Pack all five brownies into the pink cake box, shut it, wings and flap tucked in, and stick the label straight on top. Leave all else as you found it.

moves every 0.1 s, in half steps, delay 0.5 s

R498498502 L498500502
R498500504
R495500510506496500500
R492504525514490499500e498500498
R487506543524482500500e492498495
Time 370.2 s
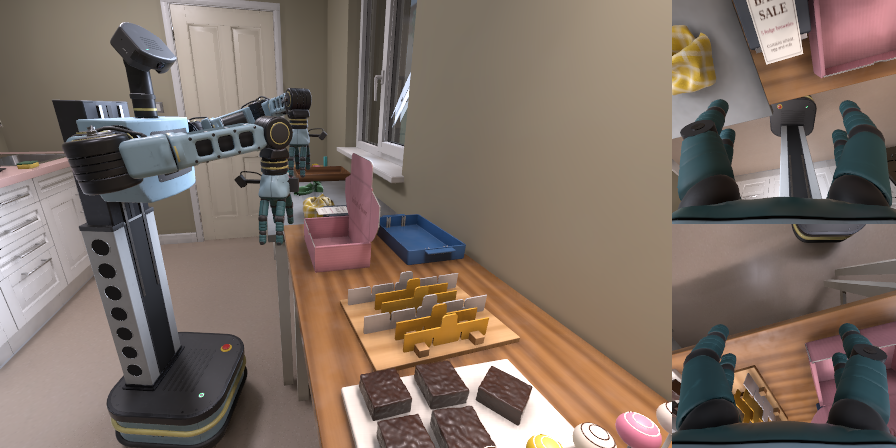C521 R466568423500600500505500600111t519434631i519566631m481566631r481434631e401523383 L470549512500600500495500400112t519566631i519434631m481434631r481566631e427505575

R482508563536474500500e492494495
R478504586550468499500e489496493
R473498602562464496500e483492489
R468486618574464491500e481498487
R469470628585468486500e475498484
R473450630595478482500e471496482
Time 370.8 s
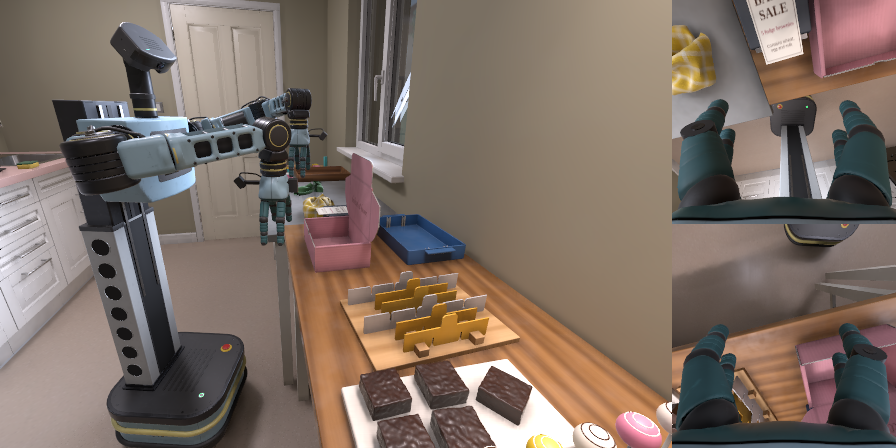C521 R464569429499599511497489599111t519434631i519566631m481566631r481434631e400523382 L470550512500600500495500400112t519566631i519434631m481434631r481566631e427505575

R484430623603492477500e467496480
R503414606604510473500e465496480
R527406578600532471500e463498480
R557408540590556474500e454500477
R586418500582582493500e456502479
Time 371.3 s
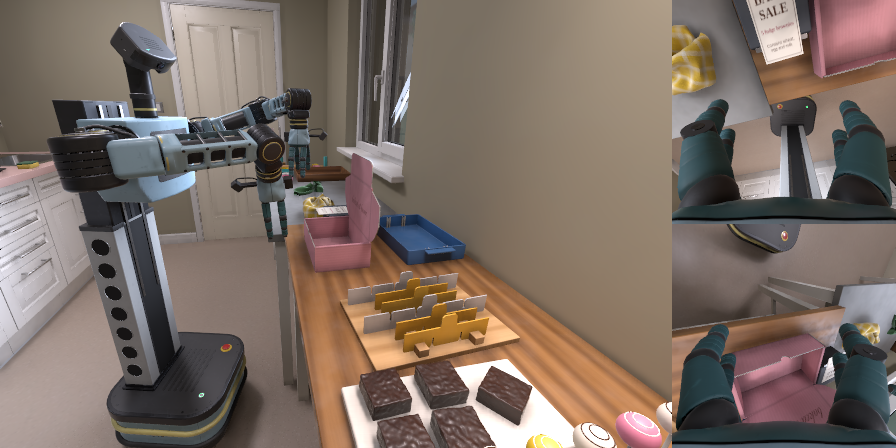C521 R458566453497582557474444579111t519434631i519566631m481566631r481434631e396522380 L470550512500600500495500400112t519566631i519434631m481434631r481566631e427505575

R610430465576606531500e469500486
R622450438581618577500e479492491
R617482416588622610500
R598518403589620626500
R567548397581616631500e498478502
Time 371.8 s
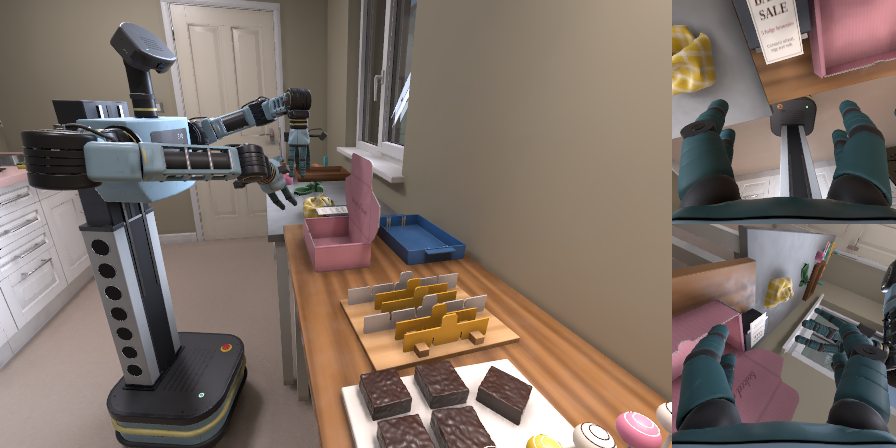C521 R465547468524529593473411535111t519434631i519566631m481566631r481434631e388521376 L470550512500600500495500400112t519566631i519434631m481434631r481566631e427506575

R531570390556610621500e496476502
R484586383513594605500e488478499
R438590382472568594500e484482497
R397584393450538590500e478480495
R362572411444514592500e478480495
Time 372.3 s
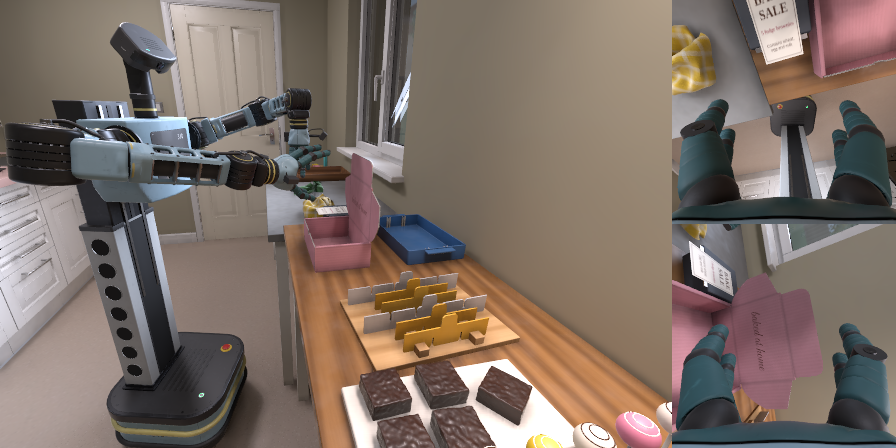C521 R489543452576521561545414474111t519434631i519566631m481566631r481434631e385518375 L470550512500600500495500400112t519566631i519434631m481434631r481566631e427505575

R339556431448494594500e480480497
R328536449458480591500e482482499
R327516463468470588500e484482499
R336500475475466582500e488482501
R350488482483464573500e490486501
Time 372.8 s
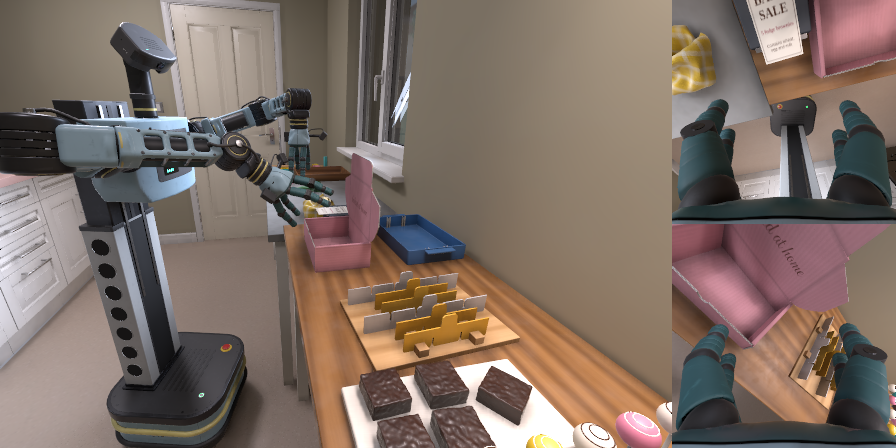C521 R478561429565574518572448453111t519434631i519566631m481566631r481434631e381515374 L470550512500600500495500400112t519566631i519434631m481434631r481566631e427505575

R369482487488464565500e494490500
R391478489494468553500e496490502
R415478494497474542500
R442482496498482530500
R466488498
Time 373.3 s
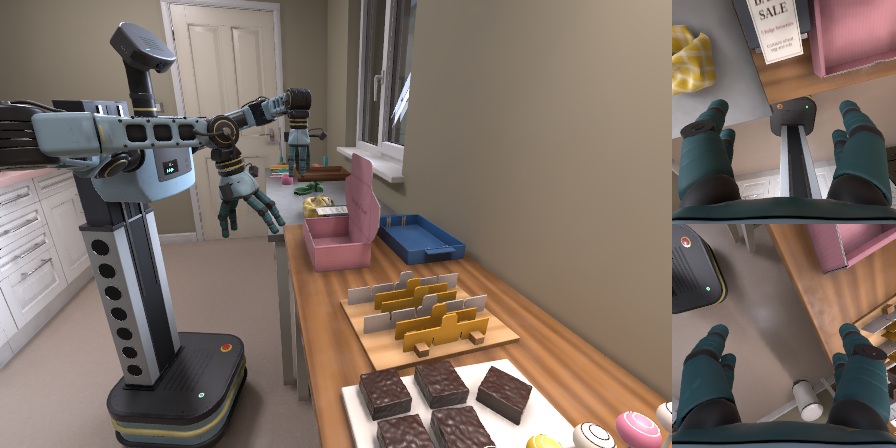C521 R445566420513599504597488477111t519434631i519566631m481566631r481434631e376512372 L470550512500600500495500400112t519566631i519434631m481434631r481566631e427505575

hold
hold
hold
hold
hold
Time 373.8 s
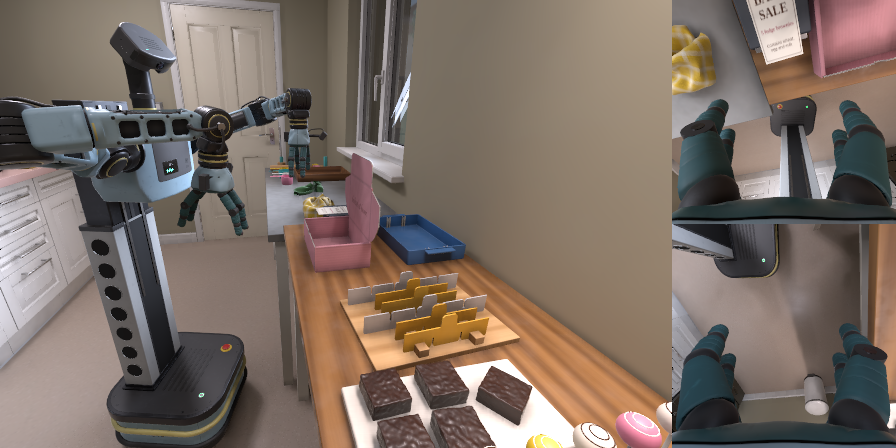C521 R429563418486599501599514494111t519434631i519566631m481566631r481434631e374512372 L470550512500600500495500400112t519566631i519434631m481434631r481566631e427505575

hold
R496498502
hold
hold
R496498502
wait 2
R500498498t500501500i500499500m500499500r500501500 L494498506t500499500i500501500m500501500r500499500
R507498478t500512500i500488500m500488500r500512500 L482500529t500488500i500512500m500512500r500488500
R517498451 L466504558
R527498422t500511500i500489500m500489500r500511500 L448508592t500489500i500511500m500511500r500489500
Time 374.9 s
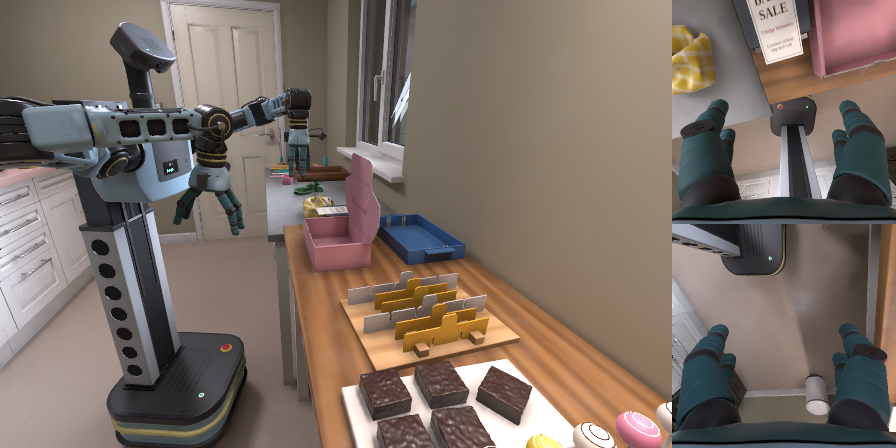C521 R428563418484599501599516495111t519434631i519566631m481566631r481434631e374512372 L470550512500600500495500400112t519566631i519434631m481434631r481566631e427505575

R535498399t500511499i500490499m500490499r500510499 L435510613t500489500i500511500m500511500r500489500
R538498385t500510500i500489500m500489500r500511500 L428510625t500489500i500511500m500511500r500489500
R540498379498498500500t500508501i500488501m500488501r500512501 L425510631t500489500i500511500m500511500r500489500
R542498375t500503500i500497500m500497500r500503500 L423510633t500489500i500511500m500511500r500489500
R542500377t500509500i500488500m500488500r500512500 L423512633t500489500i500511500m500511500r500489500
R539498387t500520497i500472495m500472495r500528495 L423512633t500489500i500511500m500511500r500489500
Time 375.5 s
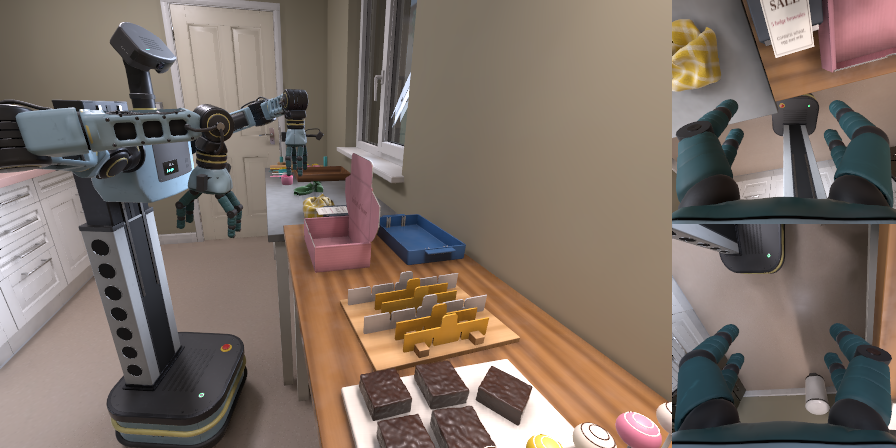C521 R431562410484599501599516495090t519447631i519554631m481554631r481446631e373514371 L465550521500600500494500400091t519553631i519446631m481446631r481554631e422507588

R532498406t500498499i500501499m500501499r500499499 L425512631t500488500i500511500m500511500r500489500
R520498437t500492500 L430510619t500488500i500512500m500512500r500488500
Ri500516501m500516501r500484501 L439510602t500494500i500511500m500511500r500488500
L457506569t500496499i500506499m500506499r500494499
Lt500497499
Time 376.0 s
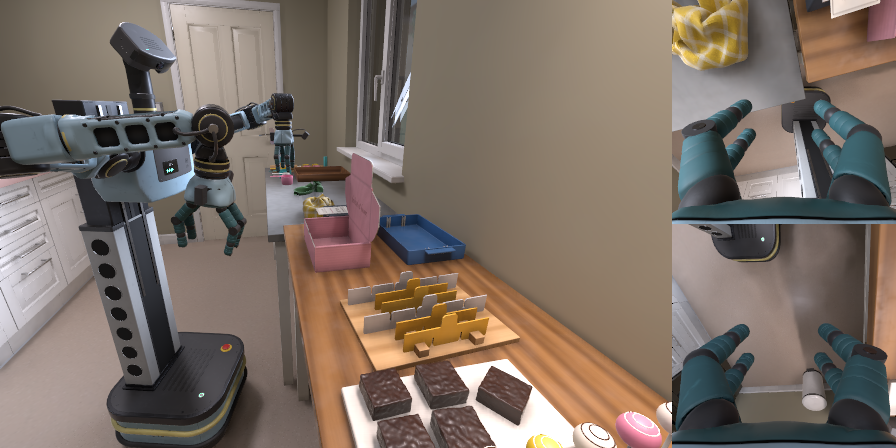C521 R440562386484599502599516495063t519460631i519540632m481540632r481460632e374515371 L450553547501600499494499400057t519536631i519462632m481462632r481538632e404513610

Lt500493499i500508498m500508498r500493498
Lt500500501i500501500m500501500r500499500
L498500502t500495499i500510498m500510498r500490498
Lt500503501i500499501m500499501r500501501
Lt500502500
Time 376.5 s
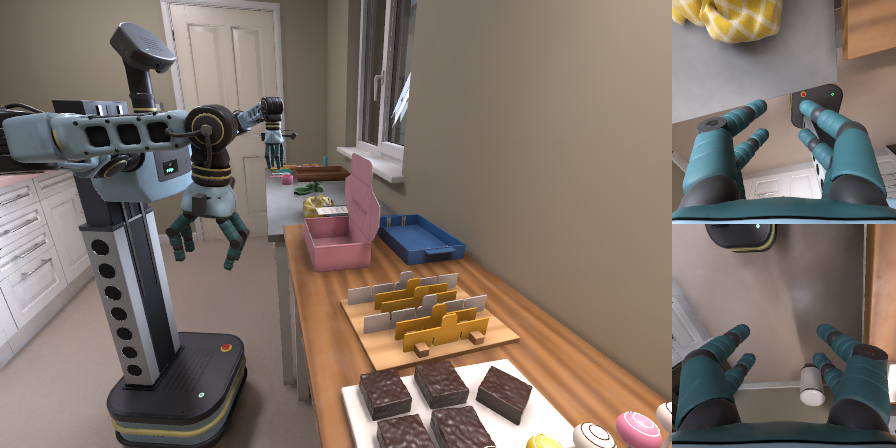C521 R443562376484599501599516495070t519456631i519543631m481543631r481457631e376515372 L438555567501600499495499400031t519523631i519476631m481476631r481524631e386520620

Li500496501m500496501
L498498502
L496498502
hold
hold
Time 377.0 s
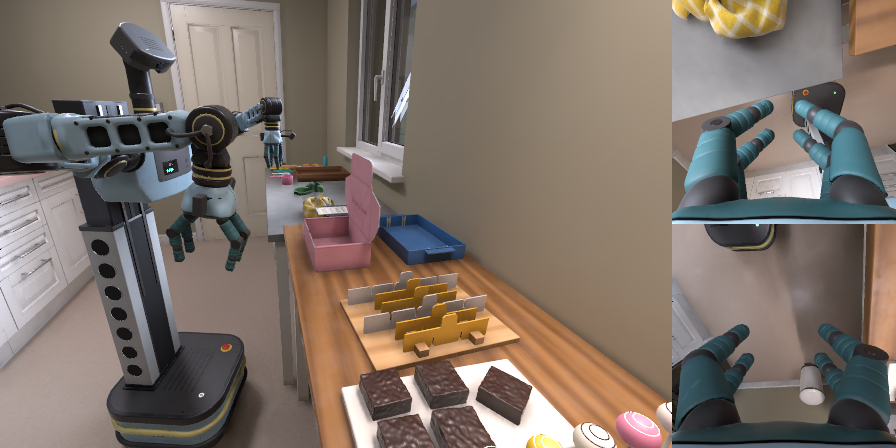C521 R443562375484599501599516495071t519456631i519544631m481544631r481456631e376515372 L438555568500600500495500400022t519520631i519481630m481481630r481519630e386520620

hold
L498500502
hold
hold
B501498501
B505491505
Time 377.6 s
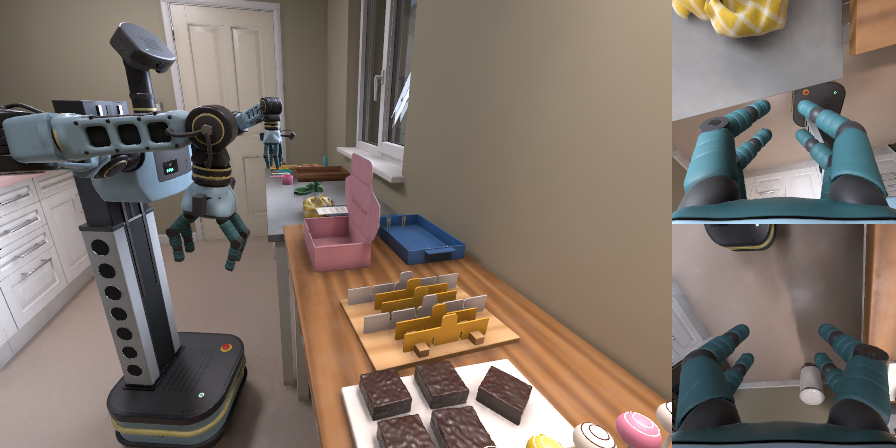C521 R443562375484599501599516495071t519456631i519544631m481544631r481456631e376515372 L437555568500600500495500400028t519522631i519478631m481478631r481522631e385521620

B511482510
B517473514
B522465518
B526458522
B530452526
B532448528
B534445529
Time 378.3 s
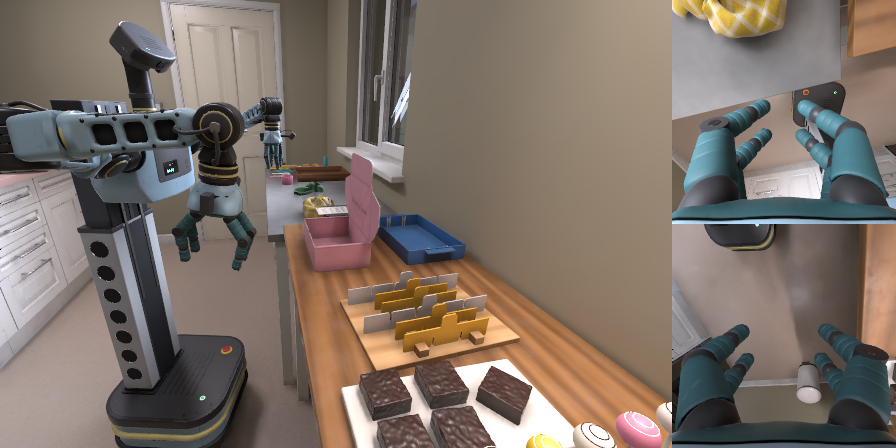C521 R450562372484599500599516498071t519456631i519544631m481544631r481456631e383515366 L439555564500600500497500400028t519522631i519478631m481478631r481522631e386521614

B535444530
B535445530
B533447528
B531451526
B527456524
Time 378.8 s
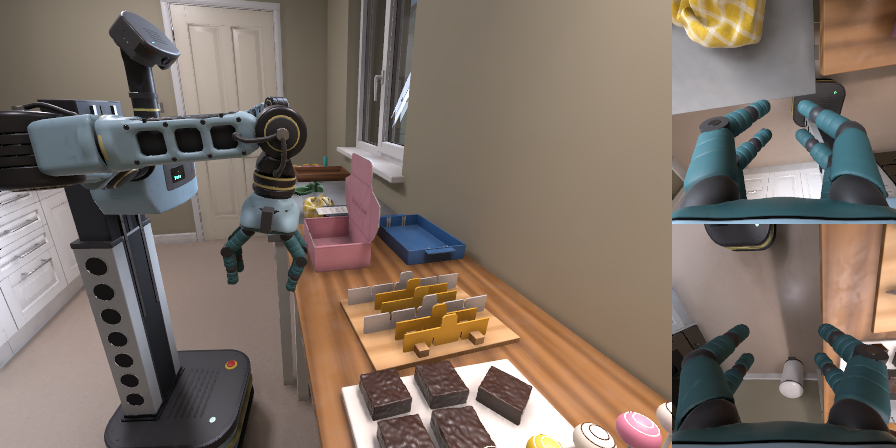C521 R478562355484599499598516508071t519456631i519544631m481544631r481456631e412515343 L448555546500600500507500400028t519522631i519478631m481478631r481522631e390521591

B523463520
B518470516
B513478511
B508487507
hold
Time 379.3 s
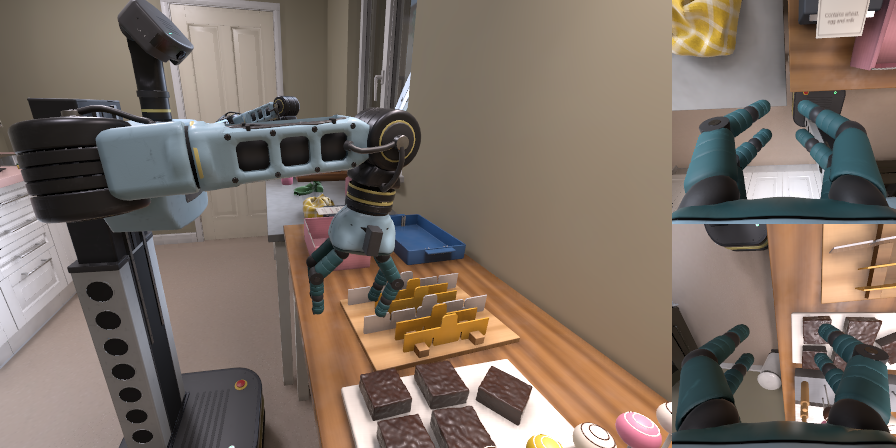C521 R510563341484599497597516518071t519456631i519544631m481544631r481456631e444515322 L460555527500600500518500402028t519522631i519478631m481478631r481522631e397521567

hold
hold
hold
hold
hold
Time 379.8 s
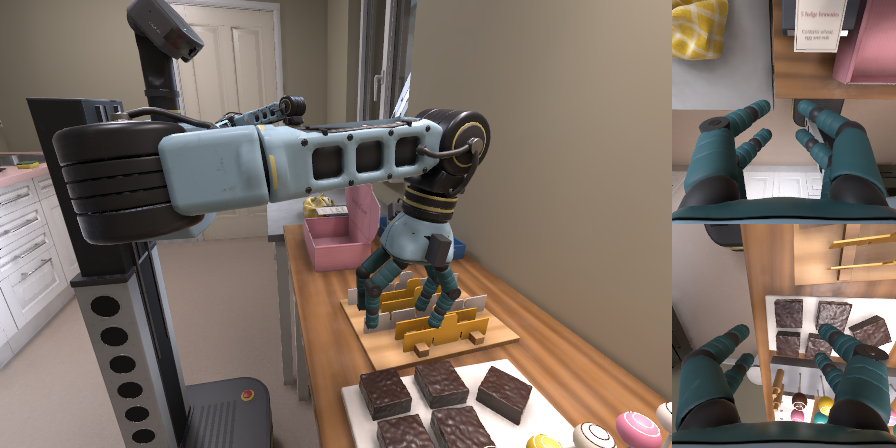C521 R521563337484599497596516522071t519456631i519544631m481544631r481456631e457515316 L464555521500600500521500402028t519522631i519478631m481478631r481522631e400521558

hold
hold
R494522498500498500500
R492552497
R489586491500496500500
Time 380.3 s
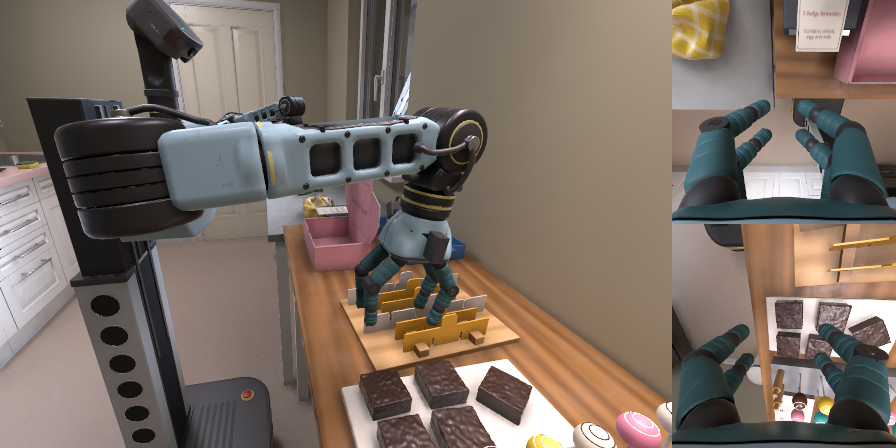C521 R521562337485599496596516522071t519456631i519544631m481544631r481456631e456515316 L464555521500600500521500402028t519522631i519478631m481478631r481522631e400521558

R485604489500494500500
R485600489e489538489
R485586493500494498500
R490558495
R494534496
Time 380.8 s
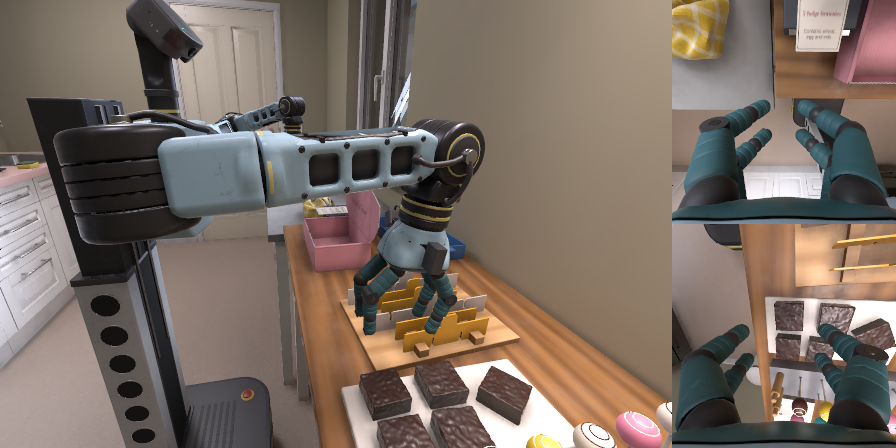C521 R520569337484599496596516523071t519456631i519544631m481544631r481456631e456517315 L464555522500600500521500402028t519522631i519478631m481478631r481522631e400521558

R496514498
hold
hold
hold
R496520500
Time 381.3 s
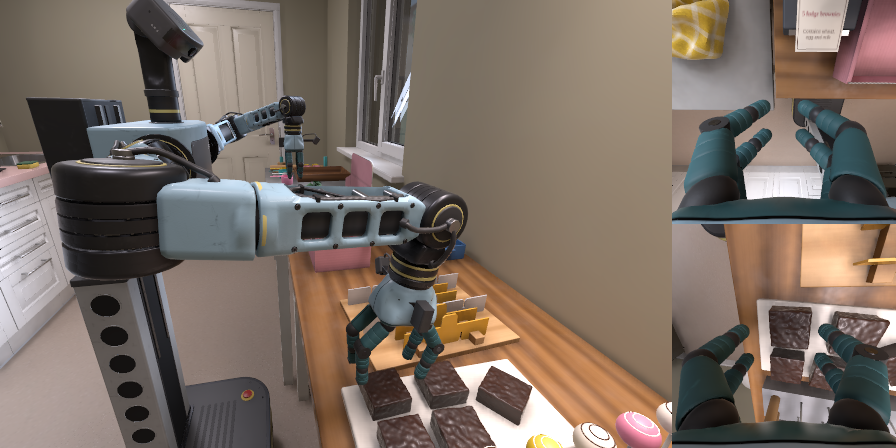C521 R518585335485599495595516526071t519456631i519544631m481544631r481456631e454522313 L464555521500600500521500402028t519522631i519478631m481478631r481522631e400521558

R496540502
R494556502
R494558502
R496544500
hold
hold
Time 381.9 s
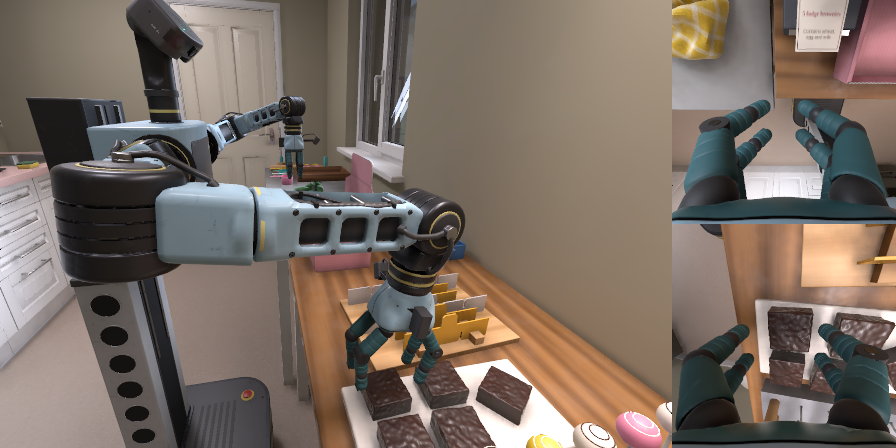C521 R518587335485599495595516526071t519456631i519544631m481544631r481456631e454523313 L464555521500600500521500402028t519522631i519478631m481478631r481522631e400521558

R496502500
hold
hold
Rt500505500i500495500m500495500r500505500
hold
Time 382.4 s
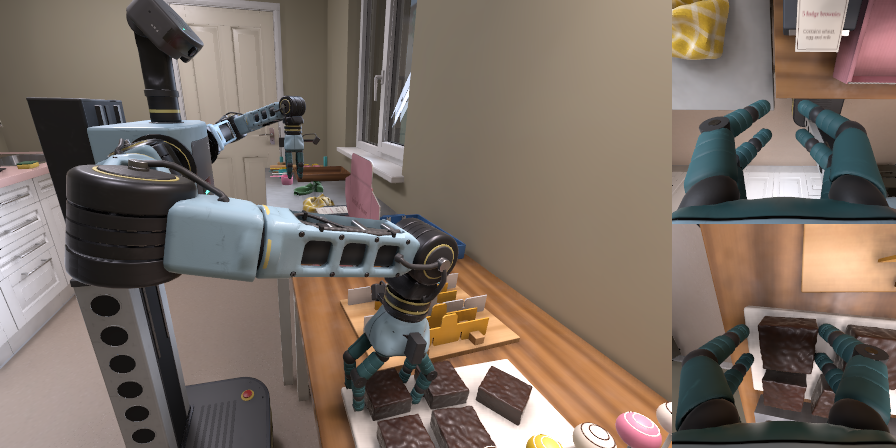C521 R518596335485599495595516526071t519456631i519544631m481544631r481456631e455524314 L464555521500600500521500402028t519522631i519478631m481478631r481522631e400521558

Rt500505500
Rt500505500i500495500m500495500r500505500
Rt500505500i500495500m500495500r500505500
Rt500505500i500495500m500495500r500505500
Rt500500499i500499500m500500499r500505500
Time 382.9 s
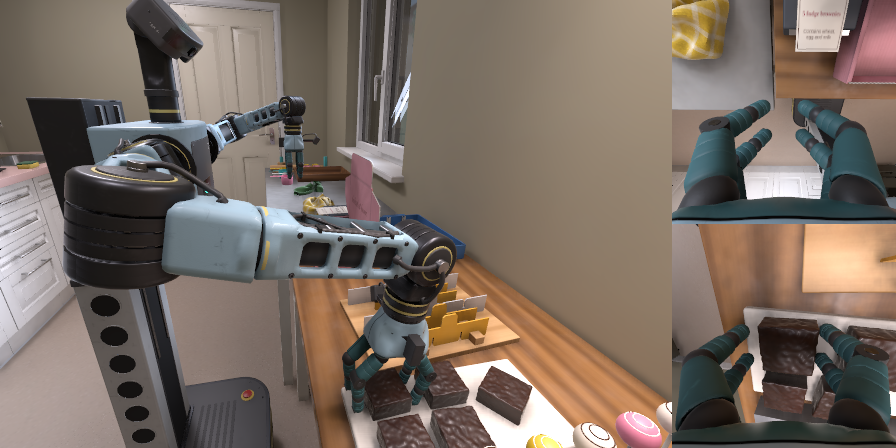C521 R517596335485599496595515526068t519459631i519543631m481542631r481458631e455524314 L464555521500600500521500402028t519522631i519478631m481478631r481522631e400521558

Rt500503500i500495500m500495500
Rt500504499i500492499m500492499r500506499
hold
R498494500
R498468500i500494500m500494500
R498438502t500503500
R498410502
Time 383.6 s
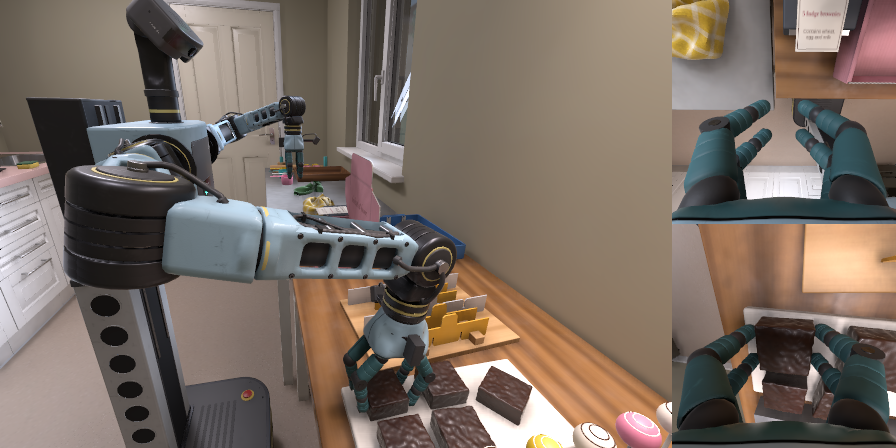C521 R517596335485599496595515526056t519465631i519537631m481537631r481464631e455524314 L464555521500600500521500402028t519522631i519478631m481478631r481522631e400521558

R499394508
R494396532
R488408563
R485436599
R480464626500502502500
R477486642r500505500
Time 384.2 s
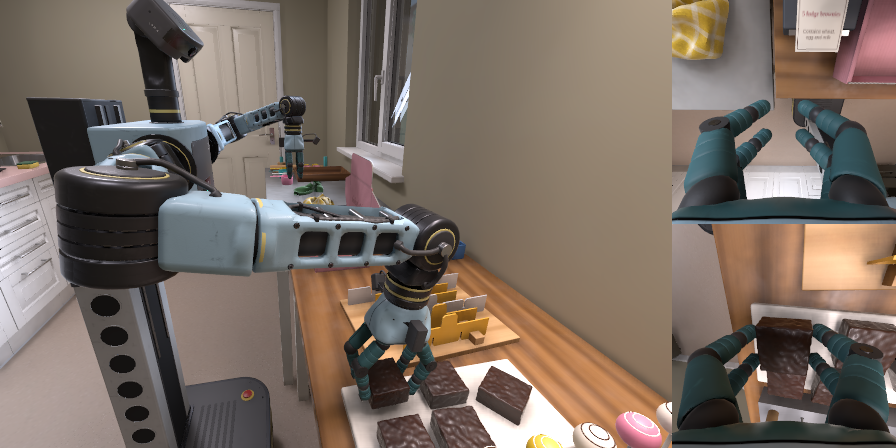C521 R518587335485599496595515526053t519466631i519536631m481535631r481465631e453523313 L464555521500600500521500402028t519522631i519478631m481478631r481522631e400521558

R476496646m500497499
R476500648502502500500e559472546
R474500650e562468554
R474500650502504500500e566468564
R474500650e567470572
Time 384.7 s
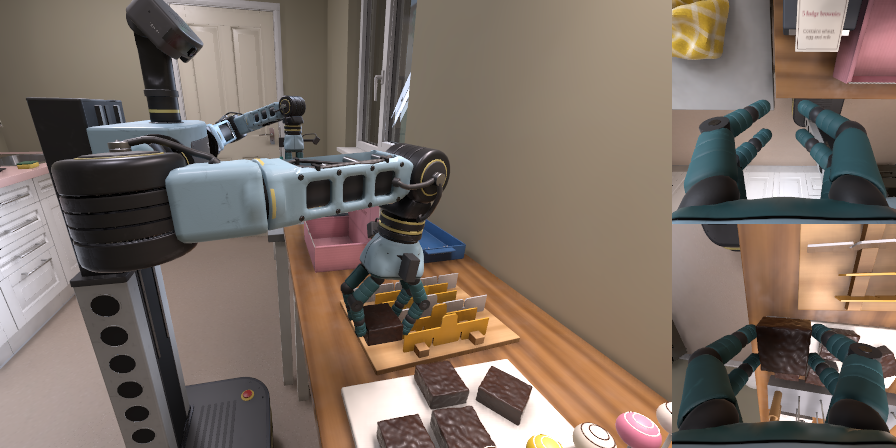C521 R515573351485599495595515526052t519466631i519535631m481534631r481466631e458519316 L464555521500600500521500402028t519522631i519478631m481478631r481522631e400521558

R474502650e567472580
R472502650e566476588
R470504650502502500500e563480596
R470504648e559484604
R468504648e554488611
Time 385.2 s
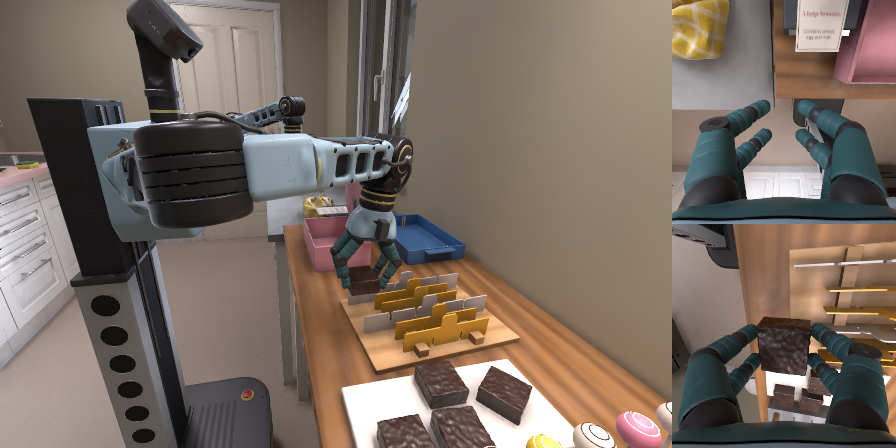C521 R511572381485599495596516524052t519467631i519535631m481534631r481466631e470513327 L464555522500600500521500402028t519522631i519478631m481478631r481522631e400521558

R466504649504502500500e546490615
R464506649e538492620
R464508649
R464508649
R464508649502502500500
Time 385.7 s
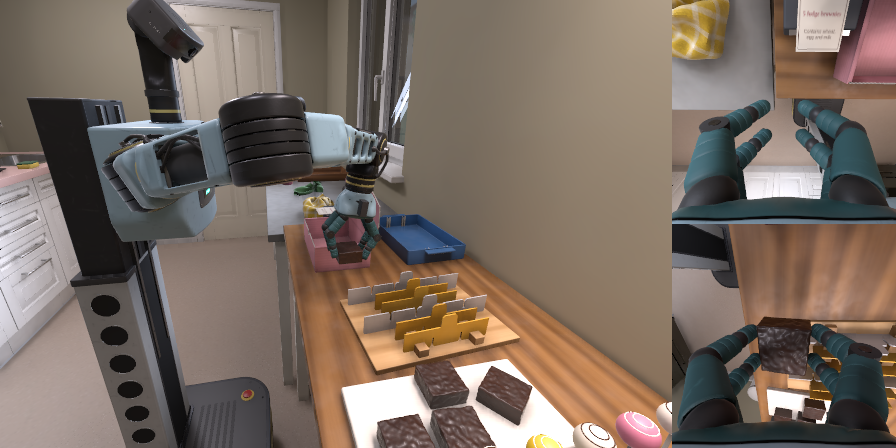C521 R506573410485599495596516523052t519467631i519535631m481534631r481467631e483509346 L464555522500600500521500402028t519522631i519478631m481478631r481522631e400521558

R464506647e503508638
R464506647e491510639
R464506647
R464508645
R467508629504502500500
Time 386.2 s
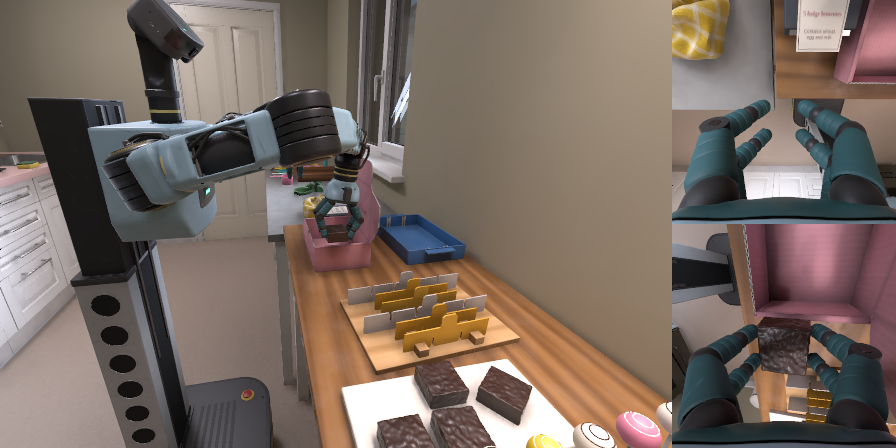C521 R499574440485599495596516522051t519467631i519535631m481534631r481467631e489508371 L464555522500600500521500402028t519522631i519478631m481478631r481522631e400521558

R471506608
R479504574
R487502543
hold
hold
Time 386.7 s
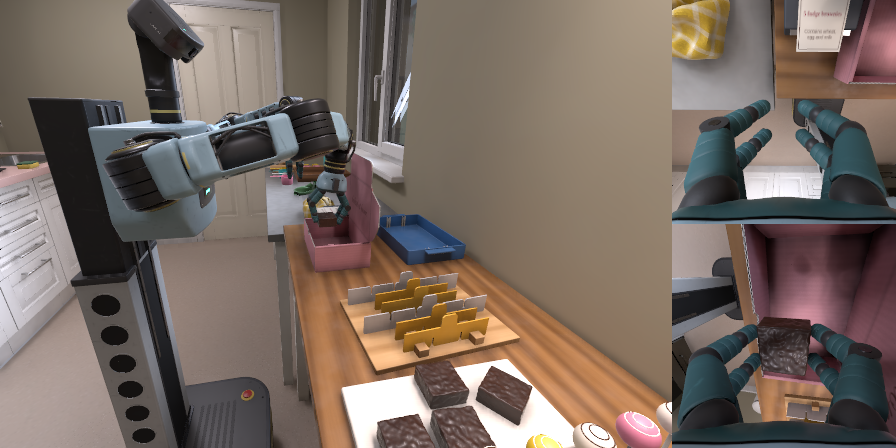C521 R492575469484599495596516522051t519467631i519535631m481534631r481467631e485512399 L464555522500600500521500402028t519522631i519478631m481478631r481522631e400521558

hold
hold
hold
hold
hold
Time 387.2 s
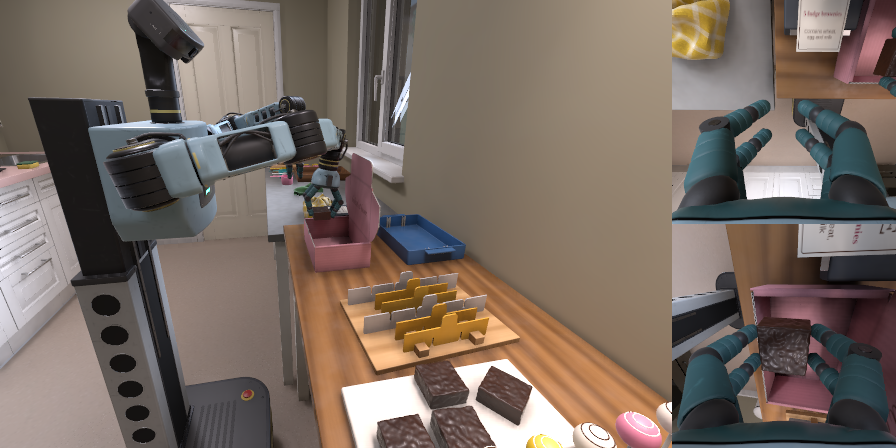C521 R489576481484599496596516521051t519467631i519535631m481534631r481467631e481515408 L464555522500600500521500402028t519522631i519478631m481478631r481522631e400521558

R500498494
hold
R500498494m500497500
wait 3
R506520500
R512542503e495522516
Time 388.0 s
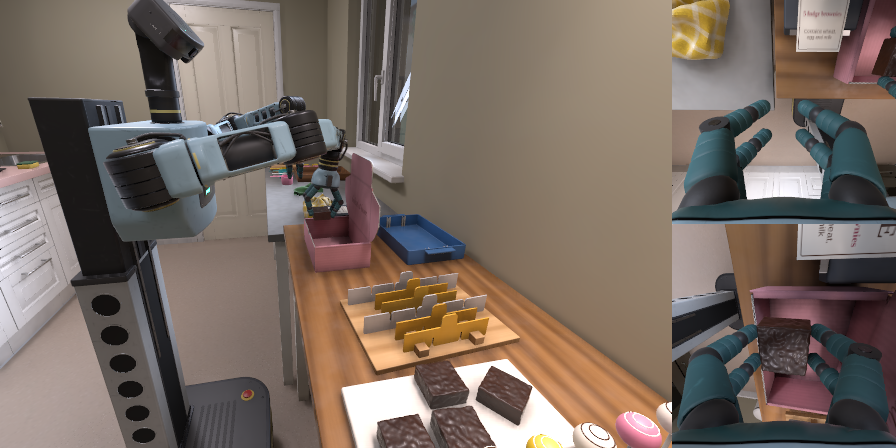C521 R489576481484599497596516521051t519467631i519535631m481534631r481467631e481515408 L464555522500600500521500402028t519522631i519478631m481478631r481522631e400521558

R512566503e495532518
R508576501
R502580500
R500576498
R498568496
R498554498
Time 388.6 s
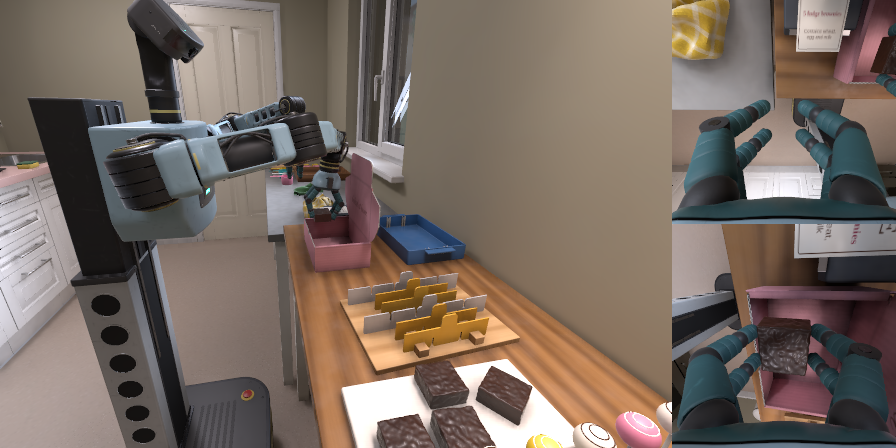C521 R490580481484599496596516521051t519467631i519535631m481534631r481467631e481517409 L464555522500600500521500402028t519522631i519478631m481478631r481522631e400521558

R498534496
R498516498
hold
hold
hold
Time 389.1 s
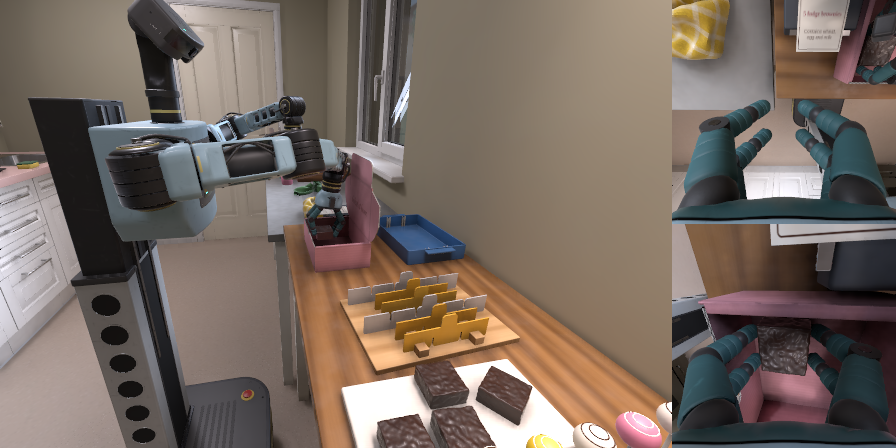C521 R491595482484599496596516521051t519467631i519535631m481534631r481467631e481525411 L464555522500600500521500402028t519522631i519478631m481478631r481522631e400521558

Ri500497499r500502499
Rt500501500i500499500m500499500r500501500
Rt500499500i500501500m500501500r500499500
Rt500496500i500503500m500504500r500497500
Rt500494500i500505500m500506500r500495500
Rt500494500i500505500r500494500
Ri500503500m500503500r500496500
hold
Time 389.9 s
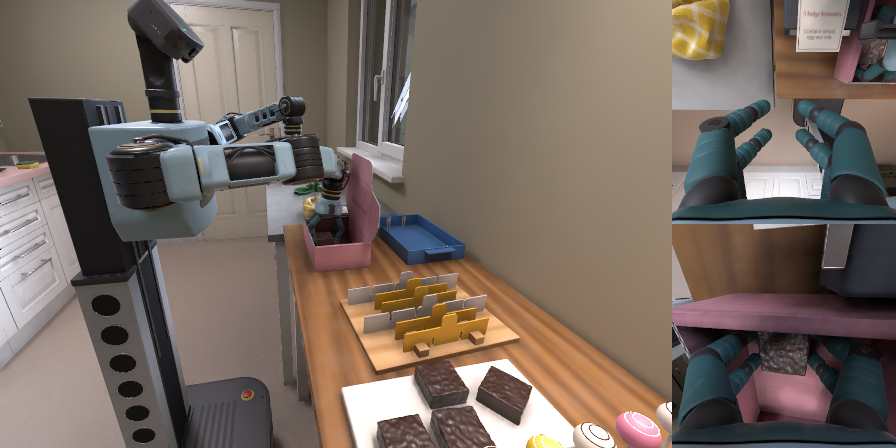C521 R491599482484599497596516521052t519467631i519535631m481534631r481466631e481526411 L464555522500600500521500402028t519522631i519478631m481478631r481522631e400521558

R498494496
R498470498
R500440498t500499501
R502410498e498450496
R502394494t500501500
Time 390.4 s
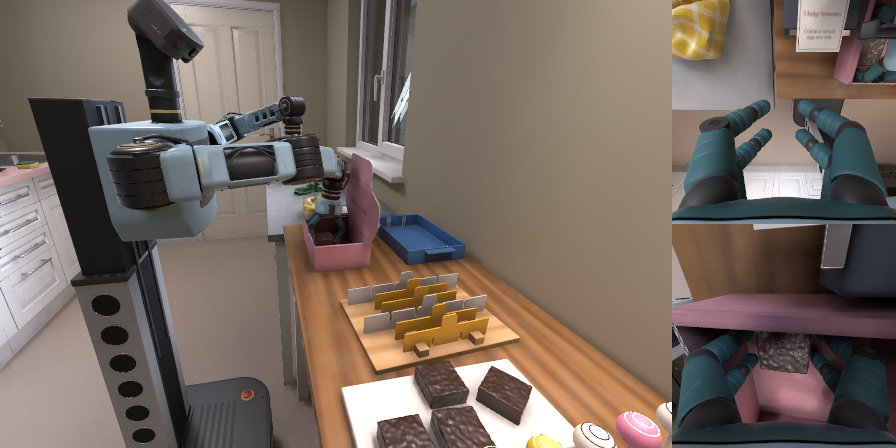C521 R491599482484599497596516521063t519460631i519540631m481540631r481460631e481526411 L464555522500600500521500402028t519522631i519478631m481478631r481522631e400521558

R505388482500498500500t500501500
R507398459500494500500
R515426423500486498500
R520458386500480498500
R523480362500476500500e535472371
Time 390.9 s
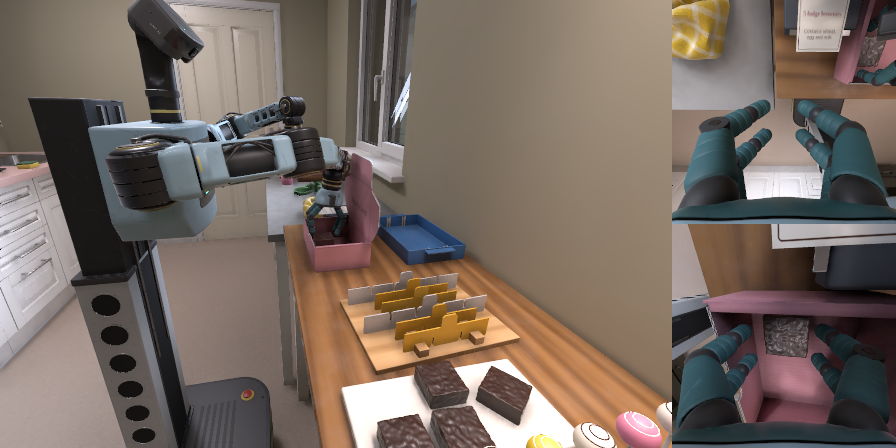C521 R492587482485599497596516521064t519459631i519540631m481540631r481460631e481520410 L464555522500600500521500402028t519522631i519478631m481478631r481522631e400521558

R524492350500474500500e527474364
R524496348500474500500
R522498348500474500500
R524498348500474500500
R524500346500474500500
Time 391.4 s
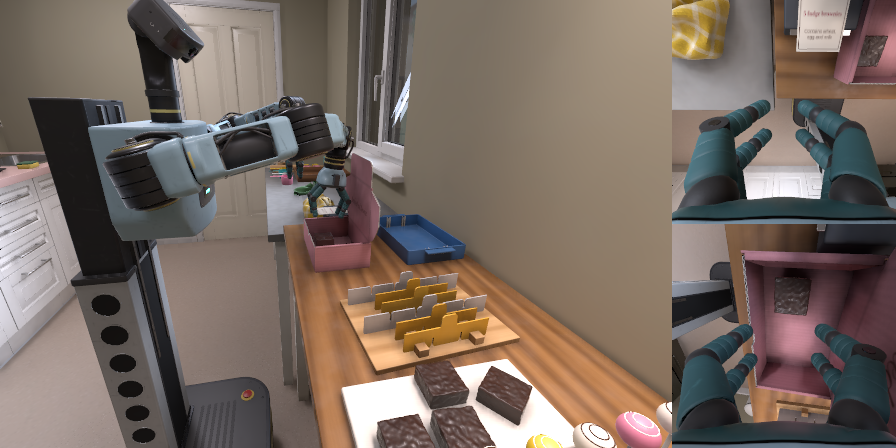C521 R495573467487599496594514530063t519460631i519540631m481540631r481460631e486511394 L464555522500600500521500402028t519522631i519478631m481478631r481522631e400521558

R524500346500472500500e477502369
R524500346500472500500e467504374
R524500346498472500500e460508380
R524500346498472498500e452514385
R522502348498466498500e447518391
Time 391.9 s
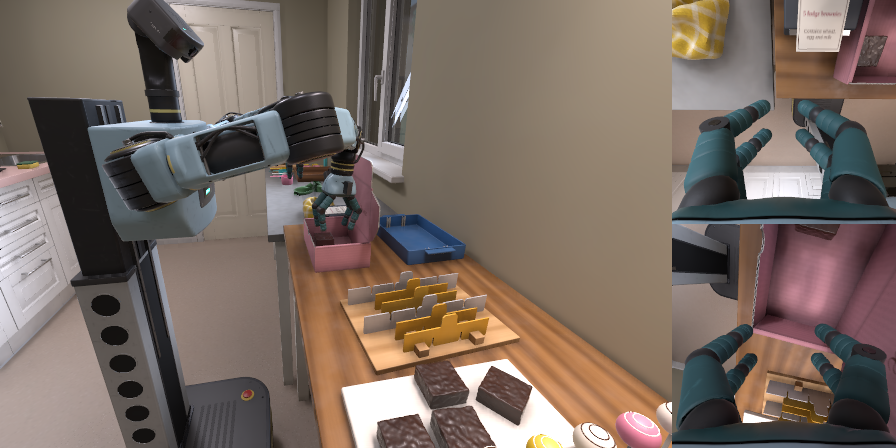C521 R501572437488599495588512547063t519460631i519540631m481540631r481460631e488508366 L464555522500600500521500402028t519522631i519478631m481478631r481522631e400521558

R522502350498460498500e441522398
R520504352498454500500e438526406
R520504352498450500500e434528414
R520502354498448498500e433526424
R520502354498448498500
